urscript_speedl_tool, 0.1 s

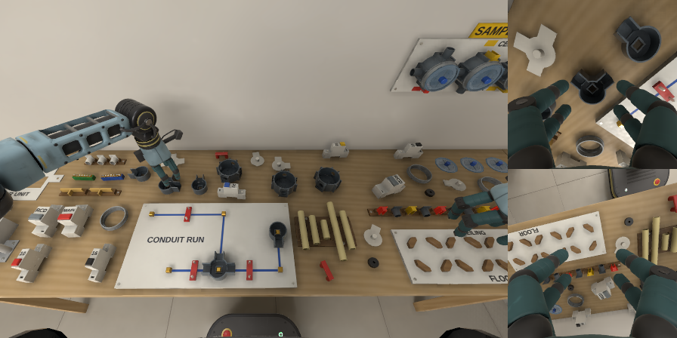R 440 404 171, 0 100 -1, -98 0 21, 58, tips 19 -37 131, 19 37 131, -19 37 131, -19 -37 131. L -279 550 414, 0 100 -1, 66 0 -75, 58, tips 19 37 131, 19 -37 131, -19 -37 131, -19 37 131. Base. Head 0 52. Camera 1476, 0 79 61, 100 0 0

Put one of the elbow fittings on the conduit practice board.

speedl(in_tool([0.000, 0.000, 0.000, 0.00, 0.00, 0.00]), a=5) # right
rq_move(122) # right
set_thumb([0.000, 0.000, 0.000]) # right
set_index([0.000, 0.000, 0.000]) # right
set_middle([0.000, 0.000, 0.000]) # right
set_ring([0.000, 0.000, 0.000]) # right
speedl(in_tool([0.001, -0.001, 0.116, 0.00, 0.04, -0.05]), a=5) # left
rq_move(123) # left
set_thumb([0.000, 0.000, 0.000]) # left
set_index([0.000, 0.000, 0.000]) # left
set_middle([0.000, 0.000, 0.000]) # left
set_ring([0.000, 0.000, 0.000]) # left
set_base([0.000, 0.000, 0.00])
set_head([0.00, 0.00])
